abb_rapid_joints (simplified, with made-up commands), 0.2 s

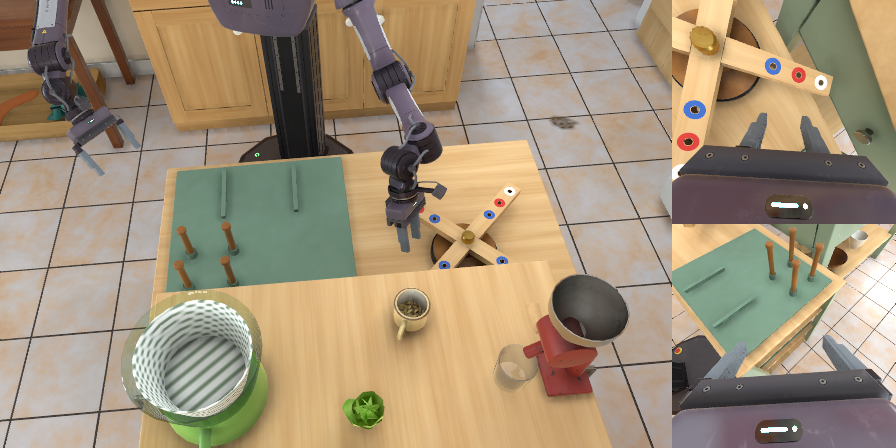R joints 81 76 -97 98 -40 25 -131, 528 -273 190, 31 64 -71, 92 -38 6, 110. L joints 24 30 16 74 -63 -74 -66, 582 498 126, 33 24 -91, 91 -32 25, 48. Torso joints 692. Camera 1347 530 1268, -55 -16 -82, -23 97 -3
T_ROB_R: MoveAbsJ [80.8,76.1,-96.7,97.9,-39.6,25.1,-131.1], v10, fine, tool0;
T_ROB_R: g_MoveTo 110.0;
T_ROB_L: MoveAbsJ [24.3,29.6,16.2,74.2,-62.8,-74.2,-66.0], v10, fine, tool0;
T_ROB_L: g_MoveTo 48.2;
Set_torso [692.3];

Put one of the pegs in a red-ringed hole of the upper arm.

T_ROB_L: MoveAbsJ [20.1,31.9,9.2,80.6,-58.4,-68.4,-68.4], v200, fine, tool0;
